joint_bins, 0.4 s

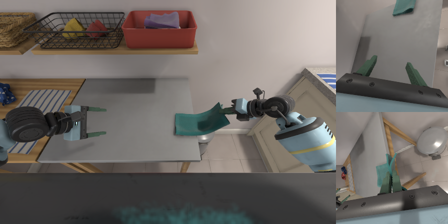R joints 32 45 -18 108 -112 66 33, 501 -255 107, 44 54 -72, 1 -80 -60, 5. L joints 40 77 -42 131 64 -41 -47, 418 263 150, 52 -48 -71, -81 0 -58, 80. Torso joints 487. Base. Head 0 52. Camera 128 0 583, 62 0 -79, 0 -100 0

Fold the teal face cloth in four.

146 127 112 141 100 150 150 0 128 128 128 128 128 128 128 186 128 128 128 128 128 128
